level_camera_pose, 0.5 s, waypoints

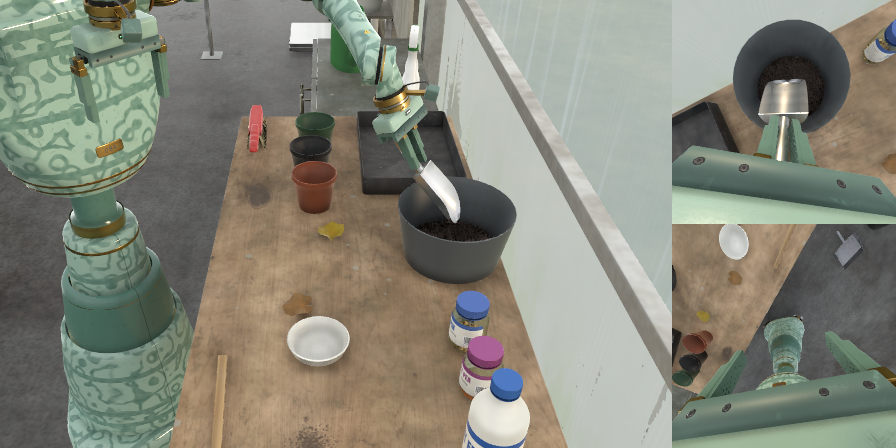R -310 429 914, 0 100 0, -69 0 -72, 110. L 168 666 1152, 41 91 -12, -59 17 -79, 16. Camera 872, 0 58 81, 100 -1 0
R422607478500600500431500428110 L542666538541591488441517421016

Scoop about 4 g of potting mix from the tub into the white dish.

L545680535535594495438519424009
